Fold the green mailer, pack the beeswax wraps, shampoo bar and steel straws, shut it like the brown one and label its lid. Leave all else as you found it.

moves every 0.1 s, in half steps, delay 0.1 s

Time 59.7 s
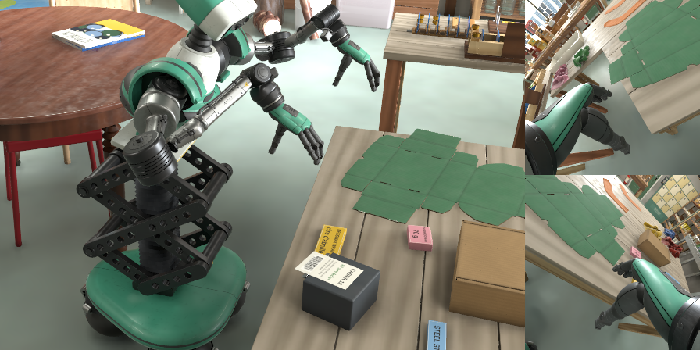C528 R524696647500600500597500474096t515488623i521606624m504606625r487607622l472604602e442676596 L574692756501600499404501526096t515512623i521394624m504394625r488393622l472396602e519689828

hold
B503499501
B510498503
B519497505
B527495506
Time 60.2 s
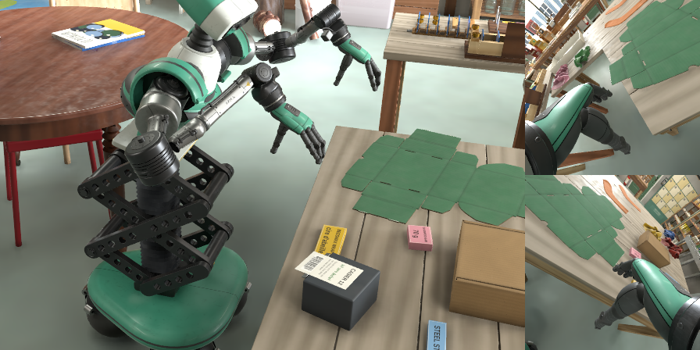C528 R526695646501600500597499475096t515488623i521606624m504606625r487607622l472604602e444676595 L576691756501600499403501526096t515512623i521394624m504394625r488393622l472396602e520689828

B531494508
B532494508
B529494508
B523495506
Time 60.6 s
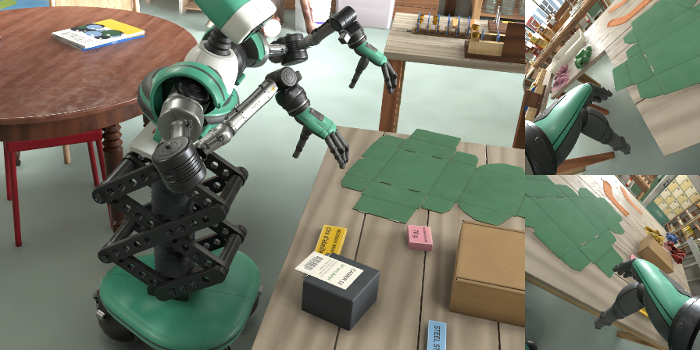C528 R541696642500600500597500477096t515488623i521606624m504606625r487607622l472604602e459676590 L588692753500600499403501524096t515512623i521394624m504394625r488393622l472396602e529689825

R497498501 L497498501 B514497504
hold
hold
hold
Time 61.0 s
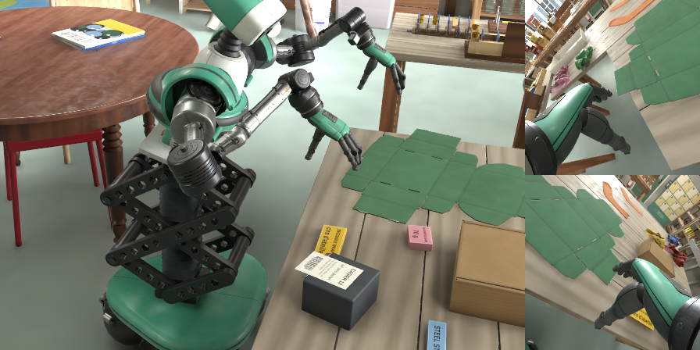C528 R546696641500600500598500478096t515488623i521606624m504606625r487607622l472604602e467676587 L593692752500600499403500523096t515512623i521394624m504394625r488393622l472396602e534689822

hold
hold
hold
hold
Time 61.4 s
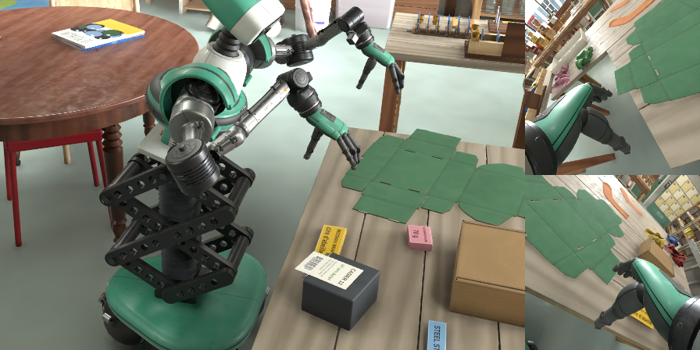C528 R546696641500600500598500478096t515488623i521606624m504606625r487607622l472604602e466676587 L592692753500600499403501523096t515512623i521394624m504394625r488393622l472396602e534689823

hold
hold
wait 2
R508496496
R522492491503504499500
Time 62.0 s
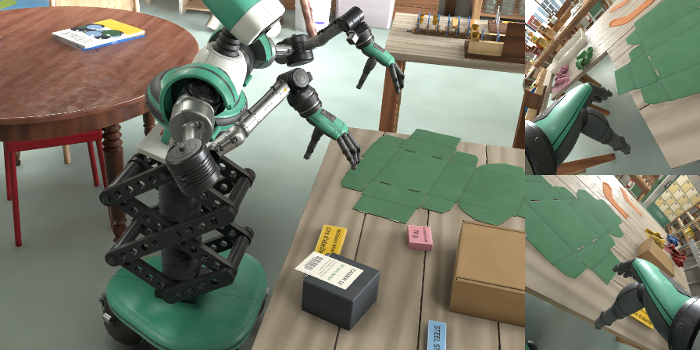C528 R546696641500600500598500478096t515488623i521606624m504606625r487607622l472604602e466676587 L592692753501600499403501523096t515512623i521394624m504394625r488393622l472396602e534689823

R542488486506506500500
R561486480507510503500e551508506
R575484477507512505500e566502512
R586484477505512504500e575502517
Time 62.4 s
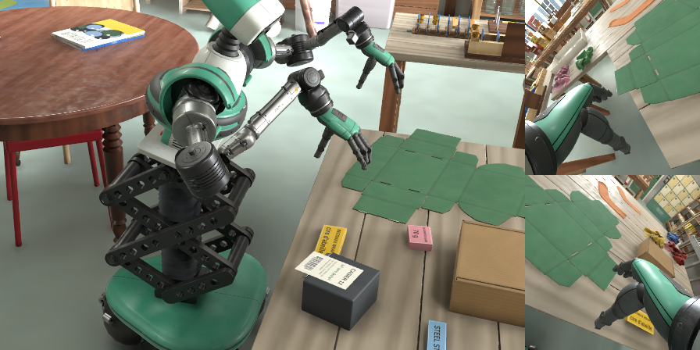C528 R554693638499600504597502474096t515488623i521606624m504606625r487607622l472604602e473678588 L592692753501600499403501523096t515512623i521394624m504394625r488393622l472396602e534689823

R591486479502512505500e583500525
R592488481501512509500e587492530
R588488486496514511500e587484537
R582490492493512512500e580478538
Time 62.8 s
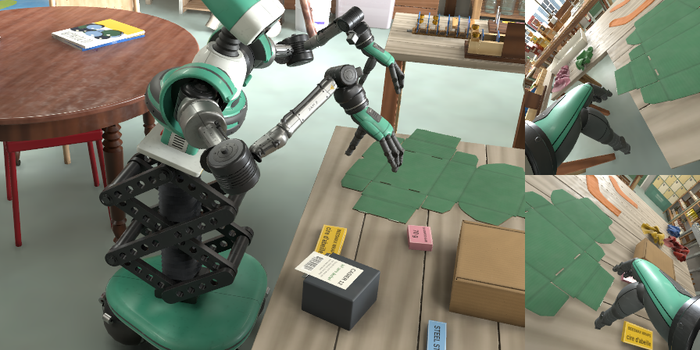C528 R573690634494600507594508466096t515488623i521606624m504606625r487607622l472604602e490678593 L592692753501600499403501523096t515512623i521394624m504394625r488393622l472396602e534689823

R569490498490512509500e569474539
R556490500490510509500e560476540
R543488499491508507500e545476534
R530490500492506504500e529482524
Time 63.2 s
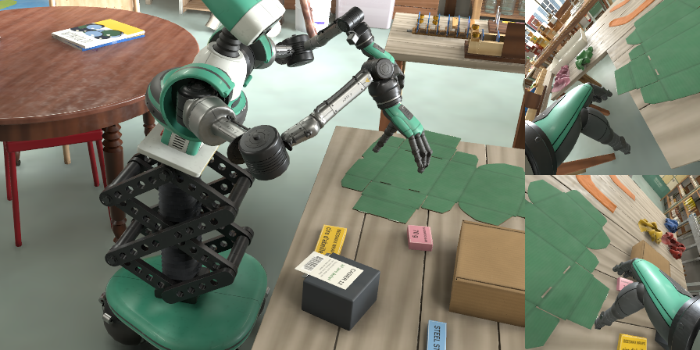C528 R588688633486599502589514457096t515488623i521606624m504606625r487607622l472604602e506673601 L592692753501600499403501523096t515512623i521394624m504394625r488393622l472396602e534689823

R515496499e515490512
R504498500498502499500
R500498500
hold
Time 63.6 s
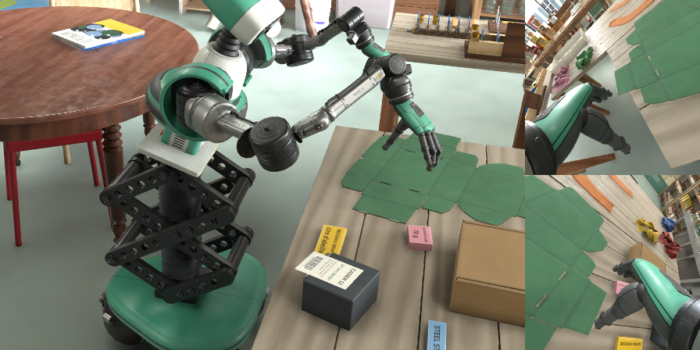C528 R592687633484599499588514454096t515488623i521606624m504606625r487607622l472604602e510670605 L592692753501600499403501523096t515512623i521394624m504394625r488393622l472396602e534689823

hold
L537496480503506503500
L574492457507512505500
L592490443509514505500
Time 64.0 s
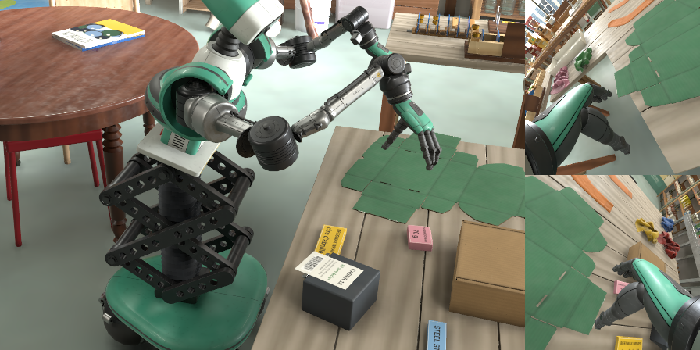C528 R591687633484599499588514454096t515488623i521606624m504606625r487607622l472604602e510670605 L597691750499600500403499526096t515512623i521394624m504394625r488393622l472396602e536690820

L592490443509514505500
L591488446507514505500
L590488448507514503500
L591490446507514503500
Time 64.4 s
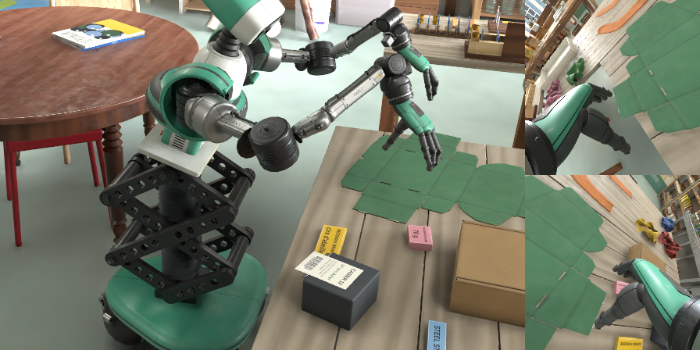C528 R592687633484599499588514454096t515488623i521606624m504606625r487607622l472604602e510670605 L616689739494600506407492535096t515512623i521394624m504394625r488393622l472396602e551688801

L591490445507514503500
L591490446507514503500
L585490451507512503500
L554492469504508500500
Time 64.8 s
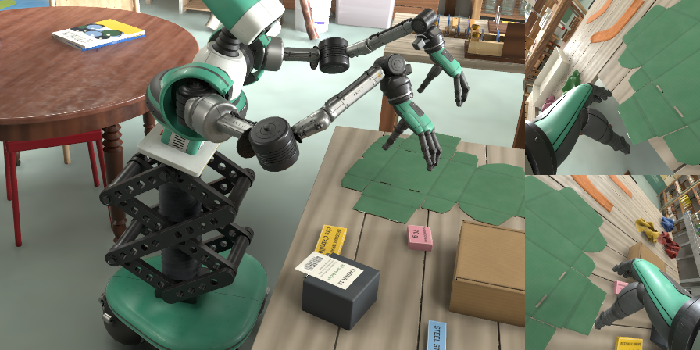C528 R592687633484599499588514454096t515488623i521606624m504606625r487607622l472604602e510670605 L635687728491599513411486544096t515512623i521394624m504394625r488393622l472396602e559679781

L521496489
L504498501
hold
hold
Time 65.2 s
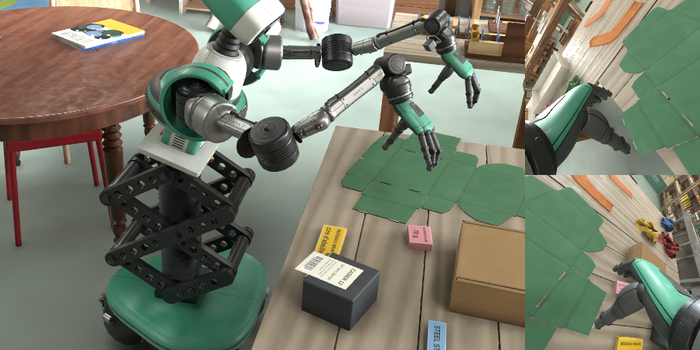C528 R592687633484599499588514454096t515488623i521606624m504606625r487607622l472604602e510670605 L640687725492599514412486546096t515512623i521394624m504394625r488393622l472396602e561673772

L501500498500500500500
R498514499 L499514497
R496546499 L498544495
R496576499 L498572493
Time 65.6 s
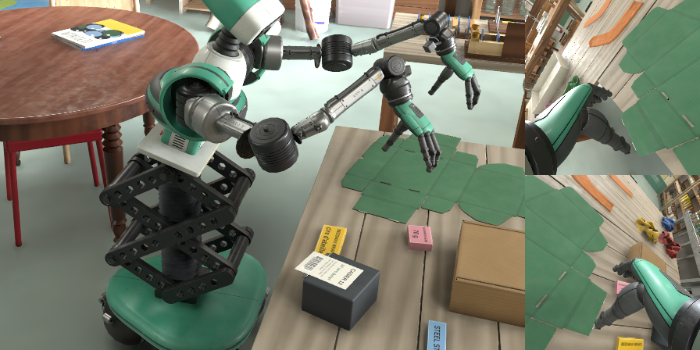C528 R592689633484599499588514454096t515488623i521606624m504606625r487607622l472604602e510671604 L640689725492599514412486546096t515512623i521394624m504394625r488393622l472396602e561674772

R496586499 L497582490
R496584499 L497582490e494542517
R494582498497500501500 L495580492
R496574499 L496570494
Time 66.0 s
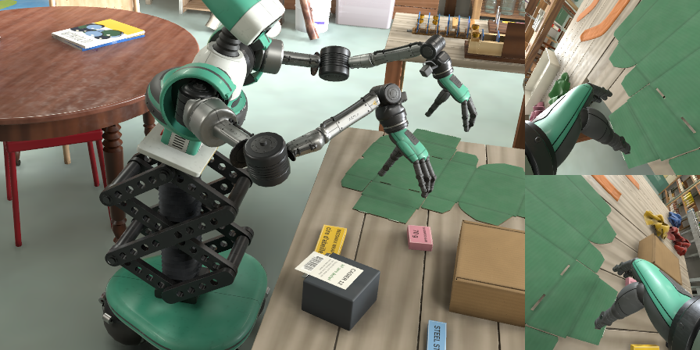C528 R591707632484599499588514454096t515488623i521606624m504606625r487607622l472604602e506678602 L639706723492599514412486546096t515512623i521394624m504394625r488393622l472396602e560683775

R498556499e488516493 L497554497
R498536499 L500534500
L500516500
hold
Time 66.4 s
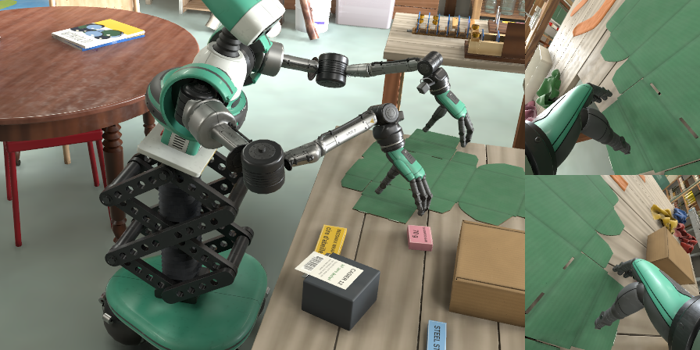C528 R591718632483599498588514454096t515488623i521606624m504606625r487607622l472604602e504682601 L639716722492599514412486546096t515512623i521394624m504394625r488393622l472396602e558689777

R500498500 L498498499
hold
L500500500
R497504501 L499502502
R497506501 L499504502
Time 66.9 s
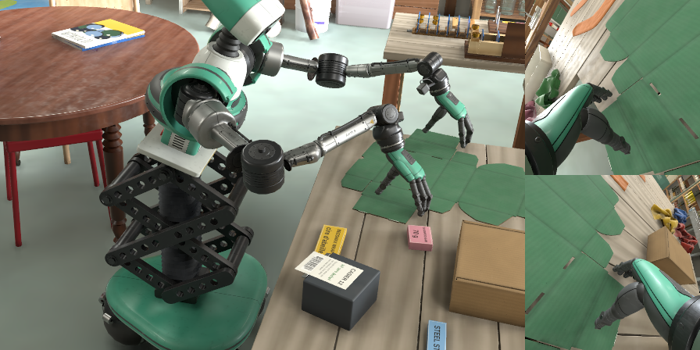C528 R591718632483599498588514454096t515488623i521606624m504606625r487607622l472604602e504682601 L639717722492599514412486546096t515512623i521394624m504394625r488393622l472396602e558689777

R498506499
R498506499 L500504500
R498508499
L500504500
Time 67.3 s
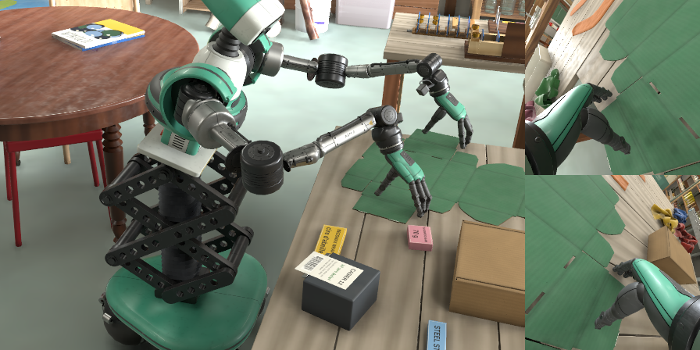C528 R590719632484599498588513454096t515488623i521606624m504606625r487607622l472604602e504683601 L639718722492599514412486546096t515512623i521394624m504394625r488393622l472396602e558690777

R500506500
R500504500 L500502500
hold
L500502500
hold
Rm501501501
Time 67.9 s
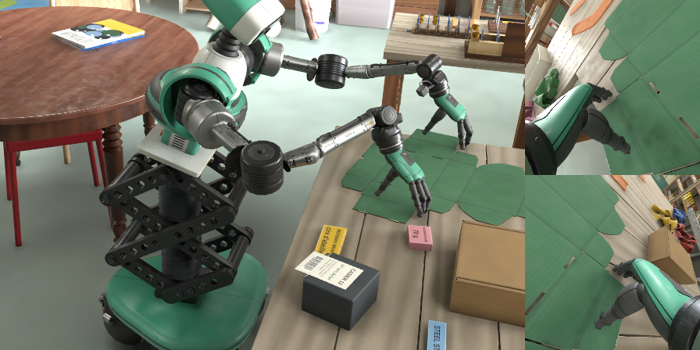C528 R591719632484599498588513454096t515488623i521606624m504606625r487607622l472604602e504683601 L639718722492599514412486546096t515512623i521394624m504394625r488393622l472396602e558690777

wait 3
L500502500
Rm500502500
R500504500
hold
L500504500
hold
Rm501502499
L500502500
hold
hold
R497502507 L494502498
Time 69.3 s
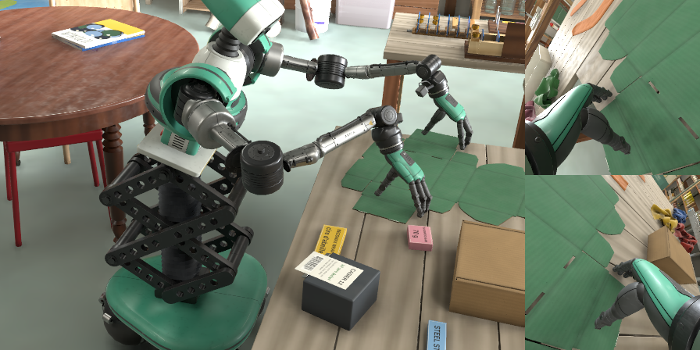C528 R591719632484599498588513454096t515488623i521606624m504606625r487607622l472604602e504683601 L639718722492599514412487546096t515512623i521394624m504393625r488393622l472396602e558691778

R494502521 L483502494
R489504530502498501500 L472502494m501501501
R483502522502496501500m500499501 L466502500499498502500
R475502510 L461502507499496502500
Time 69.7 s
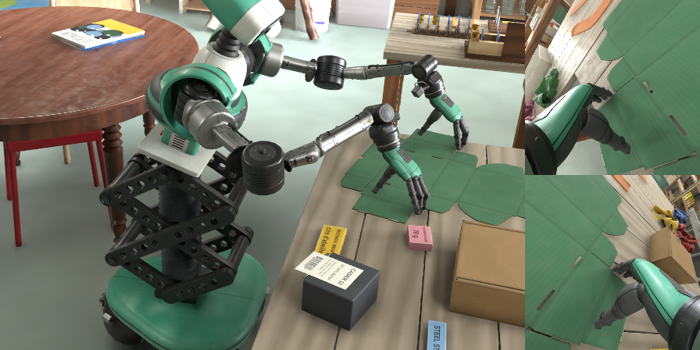C528 R589719636484599498588513454096t515488623i521606624m504610624r487607622l472604602e504683601 L635718721493599514412487545096t515512623i521394624m504392625r488393622l472396602e557692779

R470502506501496503500m500497501 L455500511501496503500m501503501
R467500507501494503500m500496501 L450500513501494503500
R465500508501494503500m500495502 L445498516501494503500m500503500
R460500509501494503500m500495501 L441498516501494503500
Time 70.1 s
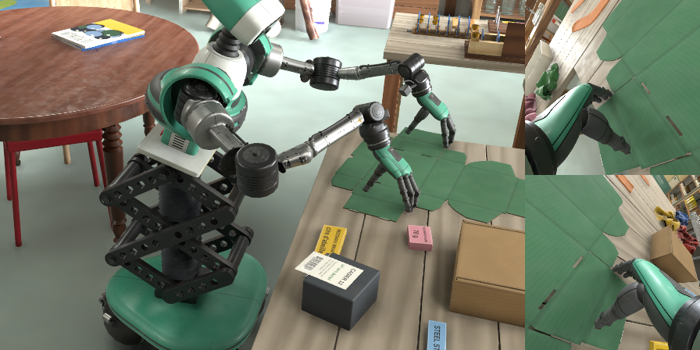C528 R583719638484599498590513458096t515488623i521606624m504609625r487607622l472604602e501684599 L626718724492599514410487542096t515512623i521394624m505393626r488393622l472396602e555696786

R458500510502494501500m500496501 L438496517499494502500
R456498509500492500500m500496501 L435496518499494502500m500499500
R455498511499492502500 L433498520501492503500
R455498511501492503500m500499500 L431496519502492501500
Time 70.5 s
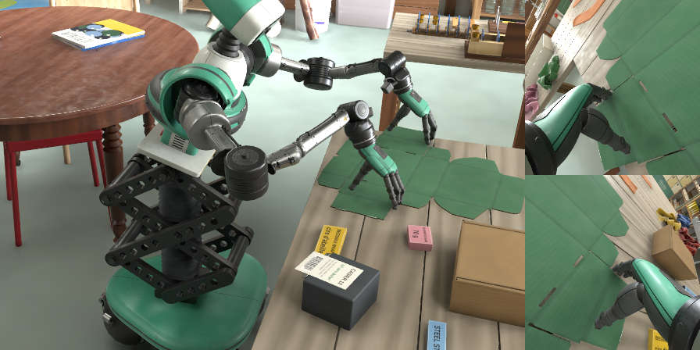C528 R574719640485599497592513462096t515488623i521606624m504604626r487607622l472604602e495684596 L612718728491599513408487538096t515512623i521394624m504394625r488393622l472396602e550699795

R455498511501492503500m500502499 L431496519500492500500
R455498511500492500500 L429496518499492502500
R455498513500494500500m500501499 L430496516499492502500
R457498512502494501500 L432496517501494503500
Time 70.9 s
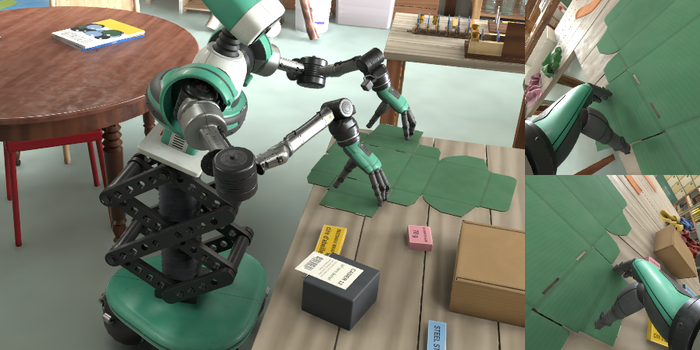C528 R565718642485599496594513468096t515488623i521606624m504606625r487607622l472604602e489683593 L597717732490599512406487532096t515512623i521394624m504394626r488393622l472396602e545701803

R457500512501492503500 L434496518501494503500
R458502510499492502500 L436498517500494500500
R460502511500494500500m500500501 L439498515500494500500
R462502509502494501500m500499501 L443496515499494502500
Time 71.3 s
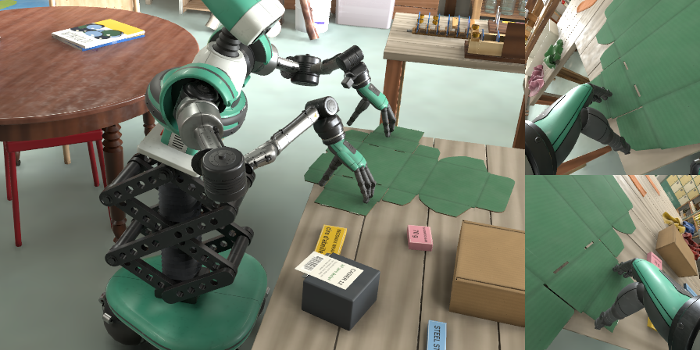C528 R556718644485599495595513472096t515488623i521606624m504608624r487607622l472604602e483682591 L583717735490599512405487528096t515512623i521394624m504394626r488393622l472396602e541702809

R467500509501494503500m500498501 L448498513501494503500
R469500508499494502500m500497501 L455500513501494503500
R474500507m500496501 L460500511500496500500
R480500507501498503500 L469502508500496500500
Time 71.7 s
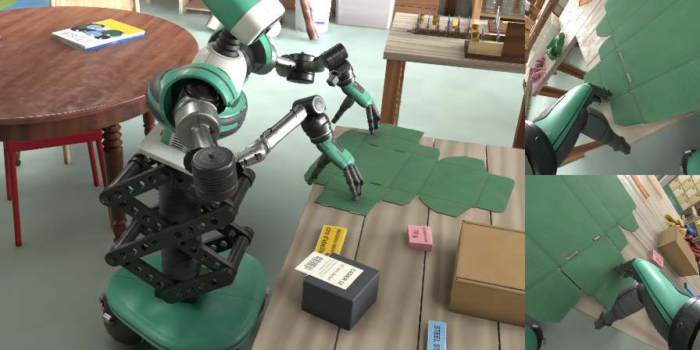C528 R549718646485599494596513476096t515488623i521606624m504608625r487607622l472604602e478681589 L573717738489599512404486523096t515512623i521394624m504394626r488393622l472396602e537702814

R490500505501498503500
L497500501
hold
hold
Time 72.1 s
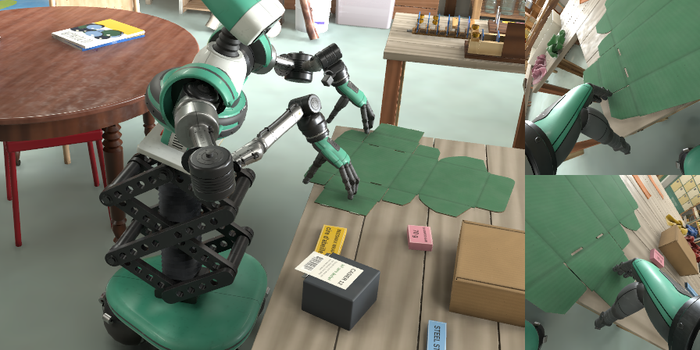C528 R547718647485599494596514477096t515488623i521606624m504606625r487607622l472604602e477681589 L570717739489599512403486522096t515512623i521394624m504394626r488393622l472396602e536702815

R500486500 L500484500e508484501
R505474498500502500500 L507472498500502500500e515468501
R539474487500512500500m501500500 L541478492500506500500e522458500
R575484477500524500500m500501500 L578492485500512500500e525472486
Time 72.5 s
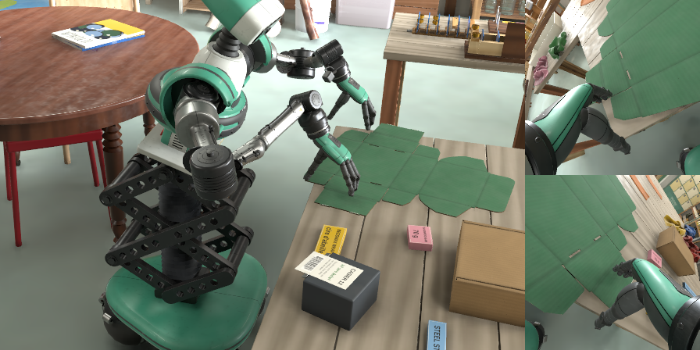C528 R548715646485599495596514476096t515488623i521606624m504605626r487607622l472604602e477680589 L571714739489599512404486523096t515512623i521394624m504394626r488393622l472396602e537699815

R595492469500530500500 L601498482499516502500e528492472
R590496472500528500500 L606500480500516500500e529500464
R556510482500518500500 L603498481500516500500
R520522493 L601496480499516497500
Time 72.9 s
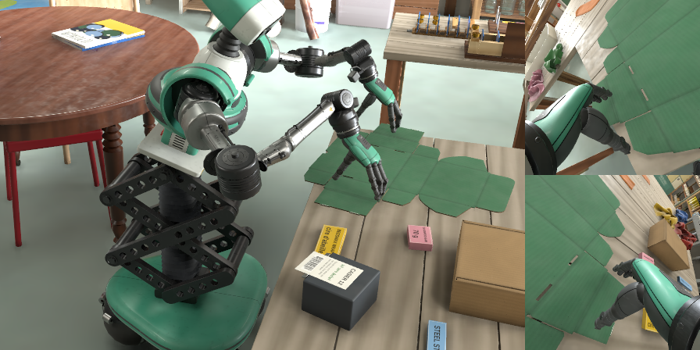C528 R566713641483599498590515458096t515488623i521606624m504606626r487607622l472604602e490682593 L592713735489598513407485533096t515512623i521394624m504394626r488393622l472396602e543695810

R501520498 L599498480499514497500
R498508499 L594502482499514497500
L562516489
L523528496
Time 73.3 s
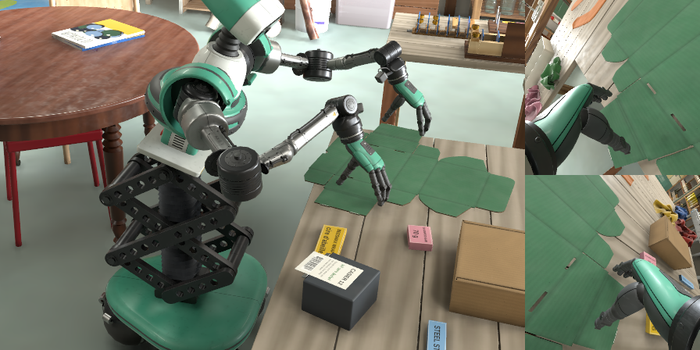C528 R567717640483599498589514457096t515488623i521606624m504606626r487607622l472604602e491684594 L612713731490599514411485543096t515512623i521394624m504394626r488393622l472396602e549694800

L502522501
hold
hold
hold
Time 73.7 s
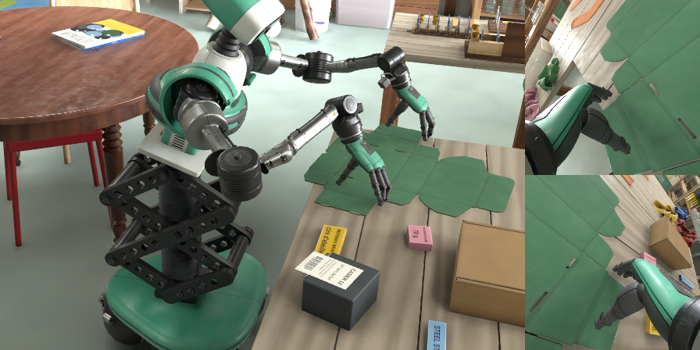C528 R567717640484599498589514457096t515488623i521606624m504606626r487607622l472604602e491684594 L613716731491599514411486543096t515512623i521394624m504394626r488393622l472396602e549696800

hold
R500502500 L498502499
R500506500 L498504499
R497508501 L500504500
R497506501 L499502502
R498506499 L499502502
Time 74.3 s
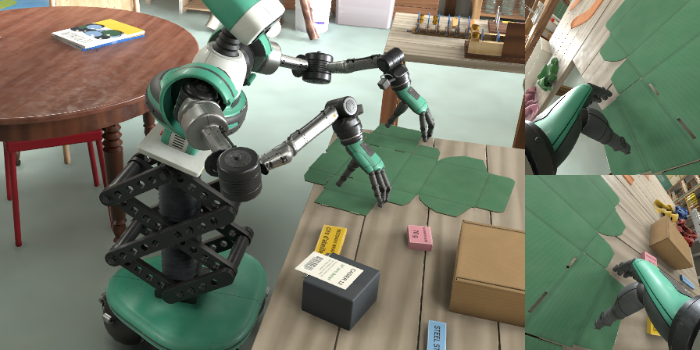C528 R567718640483599498589514457096t515488623i521606624m504606626r487607622l472604602e491684594 L613717731491599514411486543096t515512623i521394624m504394626r488393622l472396602e549696800

R500506500 L500502500
R500506500 L500504500
hold
R498504499m501501499 L500502500
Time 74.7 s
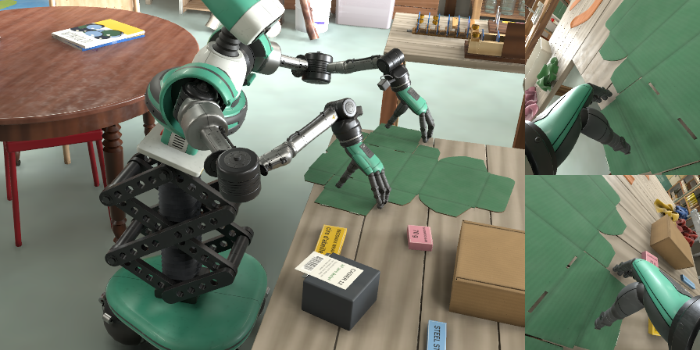C528 R567719640484599498589514457096t515488623i521606624m504605626r487607622l472604602e491684594 L613718731491599514411486543096t515512623i521394624m504394626r488393622l472396602e549696800

L500502500
Rm501502500
hold
hold
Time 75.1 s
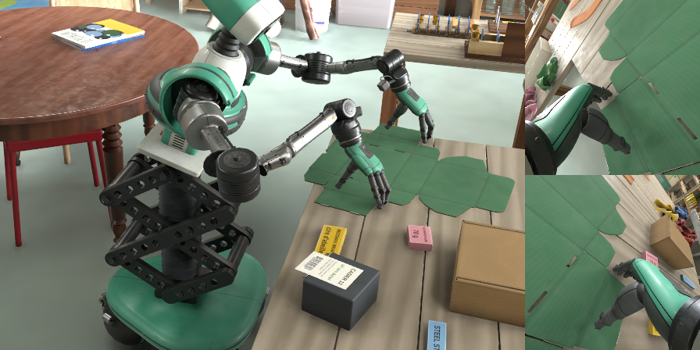C528 R567719640484599498589513457096t515488623i521606624m504606625r487607622l472604602e491684594 L613718731492599514411486543096t515512623i521394624m504394626r488393622l472396602e549697800

L500502500
Lm499500500
hold
R500504500
Rm500502500
L499504502
hold
L500502500
hold
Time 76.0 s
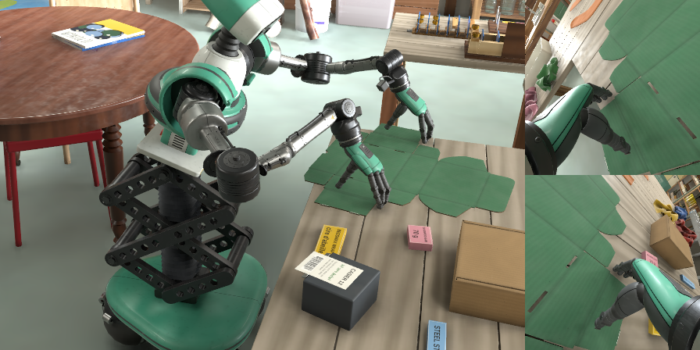C528 R567719640484599498589513457096t515488623i521606624m504606625r487607622l472604602e491684594 L613718731492599513411487543096t515512623i521394624m504393625r488393622l472396602e549697800

hold
R497502507 L494502498
R495502519 L483502494m500501500
R492504522m501501500 L472502494
R486502514499496502500 L465502502501498503500m501502500
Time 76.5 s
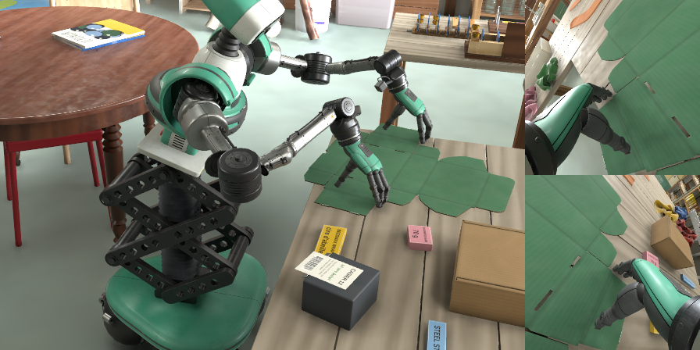C528 R566719643484599498589513456096t515488623i521606624m503609625r487607622l472604602e491685594 L610719730492599513411487543096t515512623i521394624m503393625r488393622l472396602e548697800

R480502507499494502500 L459500508501494503500
R475500504502492501500m501497501 L453500512501492503500m501502500
R473500505502490501500m501496501 L446498514500492500500
R471500504501490503500 L439496514500492500500m501501501
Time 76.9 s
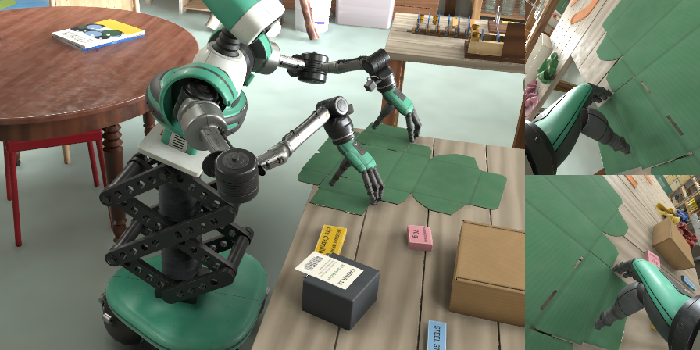C528 R562719644485599497591513461096t515488623i521606624m505609625r487607622l472604602e490685594 L602719732491599513409487539096t515512623i521393624m504394625r488393622l472396602e546698804

R471500504501490503500m500496500 L437496515499490502500m500500501
R469500503501490503500 L437496515501488503500i500502501
R469500503500490500500 L437498515501490503500i500501500
R471498504500490500500m499499501 L437496515499490502500
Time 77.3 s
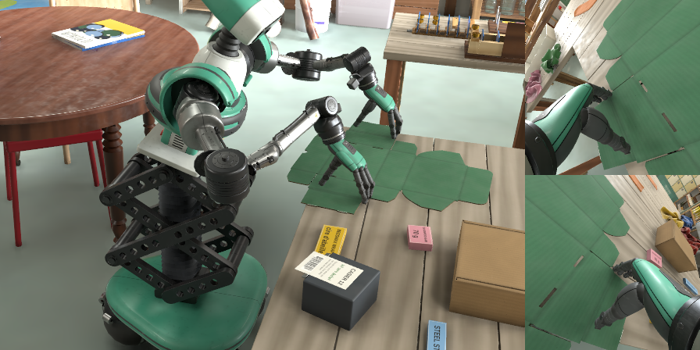C528 R556719645484599496594514467096t515488623i521606624m505605625r487607622l472604602e485684592 L588718735490599513406487532096t515512623i521395624m504393626r488393622l472396602e541698810

R473498505500490500500 L439496514500490500500i500499500
R474498505500490500500i500499500m500501500 L444496513502490501500
R476502506501492503500 L452498510501492503500
R479502505501492503500 L459498508499494502500
